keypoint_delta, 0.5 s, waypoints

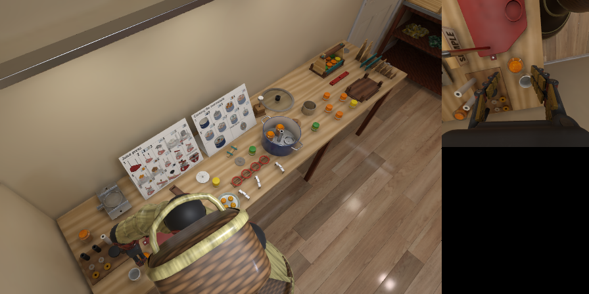R -361 1284 314, 1 100 0, 51 0 -86, 76. Base. Camera 1435, 0 82 57, 100 0 0

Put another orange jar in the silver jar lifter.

R501583500497499499497500499 B500500500
